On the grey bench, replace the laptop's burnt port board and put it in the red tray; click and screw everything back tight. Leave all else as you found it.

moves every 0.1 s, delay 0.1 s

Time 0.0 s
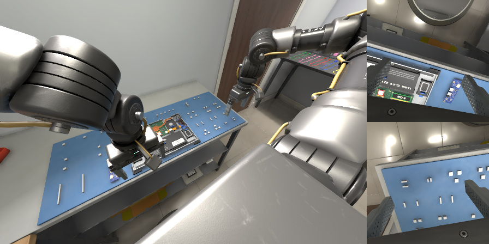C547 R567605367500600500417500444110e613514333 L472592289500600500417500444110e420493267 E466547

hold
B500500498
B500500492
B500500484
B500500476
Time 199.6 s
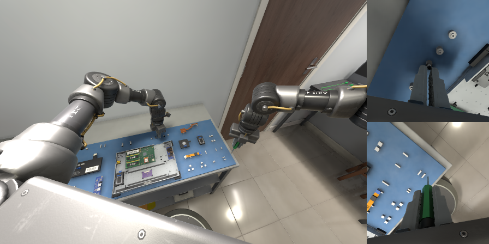C548 R568635331500600500592500462016e615543300 L461668368490599493557500418005e427562344 E514548

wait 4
L500500500500500500510
L500500500500500500505
hold
hold
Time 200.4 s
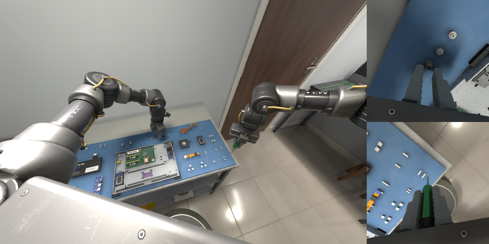C548 R568635331500600500592500462016e615543300 L461668368490599493557500418010e427562343 E514548

hold
hold
hold
hold
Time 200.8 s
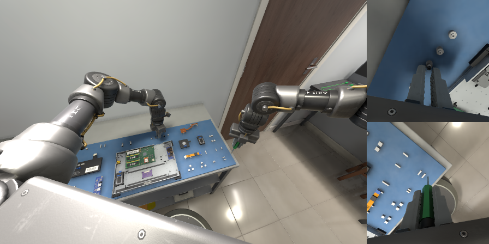C548 R568635331500600500592500462016e615543300 L461668368490599493557500418010e428562343 E514548

L500494499
L501488498
L509485491499500498500
L518485481497500496500
L528490471495500494500
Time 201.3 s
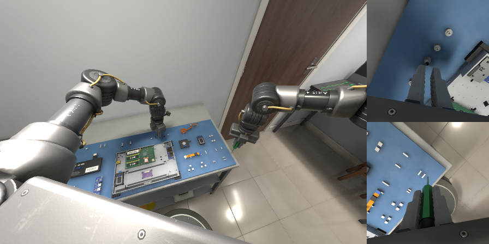C548 R568635331500600500592500462016e615543300 L462664366491599493557499418010e426560343 E514548

L535495465494501493500
L534501466494501494500
L527503473495501495500
L515507484
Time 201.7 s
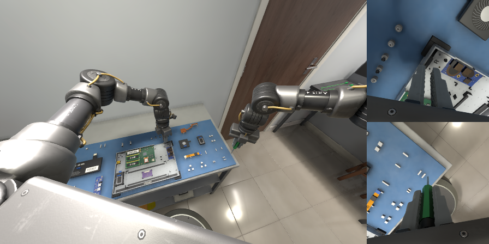C548 R568635331500600500592500462016e615543300 L475661354500599486556488418010e427560344 E514548

L505510494499500498500
L500508499
hold
L500500500
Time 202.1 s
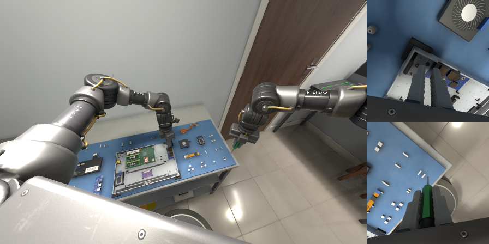C548 R568635331500600500592500462016e615543300 L479665349503599483555484418010e428564343 E514548

hold
hold
L500502500
L500504501
L500505500
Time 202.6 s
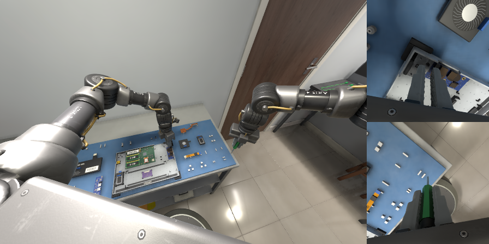C548 R568635331500600500592500462016e615543300 L479665350503599483555484418010e428564343 E514548

L500503500
L500503500
L500502500
hold
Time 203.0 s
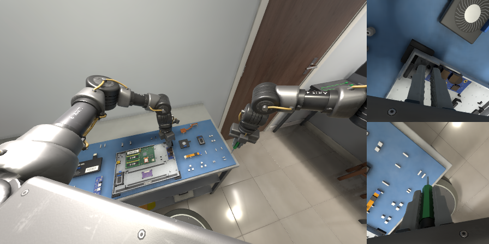C548 R568635331500600500592500462016e615543300 L479666350503599483555484418010e428565343 E514548

hold
L500500500500500500497
hold
hold
L500500500500500500497
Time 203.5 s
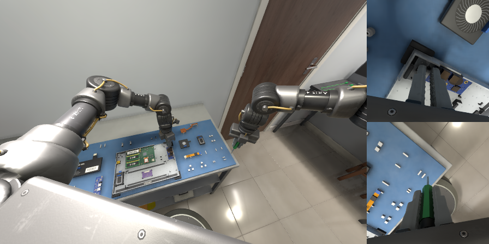C548 R568635331500600500592500462016e615543300 L479667350503599483555484418006e428565343 E514548

hold
hold
hold
hold
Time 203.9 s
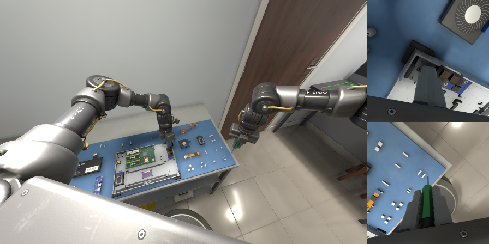C548 R568635331500600500592500462016e615543300 L479666350503599483555484418000e428565343 E514548

hold
hold
L500500500
hold
hold
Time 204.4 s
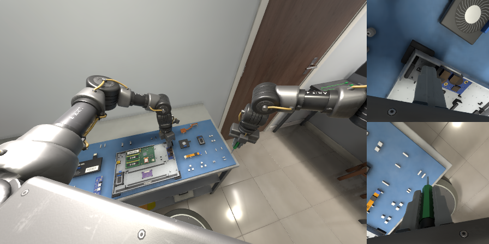C548 R568635331500600500592500462016e615543300 L479666350503599483555484418000e428565343 E514548

hold
hold
L500499499500500500510
L500498499
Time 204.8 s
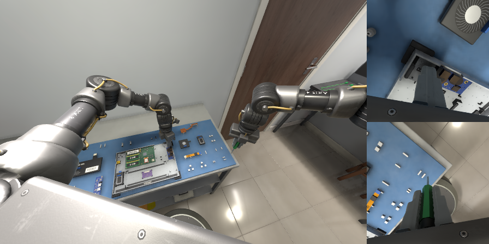C548 R568635331500600500592500462016e615543300 L479666350503599483555484418000e428565343 E514548

hold
L500498500
hold
hold
